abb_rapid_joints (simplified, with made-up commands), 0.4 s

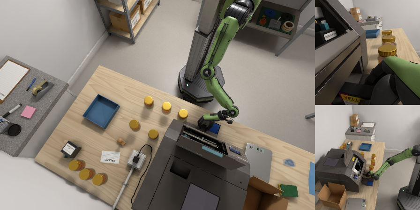R joints 5 51 68 -102 165, 294 -695 69, 10 -66 -74, -98 -19 4, 21, tips 16 28 124, 22 64 125, 4 64 125, -12 64 121. Torso joints 694. Base. Camera 222 -1058 1172, -23 26 -94, 79 61 -2
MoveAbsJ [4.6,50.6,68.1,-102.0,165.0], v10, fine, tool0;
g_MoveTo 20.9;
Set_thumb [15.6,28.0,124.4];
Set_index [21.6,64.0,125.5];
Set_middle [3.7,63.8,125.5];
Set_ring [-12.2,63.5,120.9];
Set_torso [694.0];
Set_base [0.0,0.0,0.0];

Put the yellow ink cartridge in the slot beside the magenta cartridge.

MoveAbsJ [7.0,51.8,61.9,-95.1,161.7], v80, fine, tool0;
g_MoveTo 6.2;
Set_thumb [18.1,59.7,111.6];
Set_index [20.5,45.9,118.6];
Set_middle [4.1,55.7,122.4];
Set_ring [-11.5,59.7,120.4];
